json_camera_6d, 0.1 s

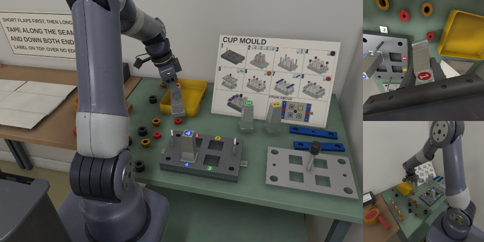R -19 -98 987, 30 73 61, -17 -59 79, 34. Base. Camera 681, -5 -79 -61
{"arm": {"position": [-0.019, -0.098, 0.987], "rotation": [-0.938, 0.343, 0.056, -0.167, -0.586, 0.793], "gripper": 0.034}, "base": [0.000, 0.000, 0.000]}

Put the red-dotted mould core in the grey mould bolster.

{"arm": {"position": [0.002, -0.073, 0.954], "rotation": [-0.952, 0.252, 0.177, -0.011, -0.601, 0.799], "gripper": 0.000}, "base": [0.000, 0.000, 0.000]}
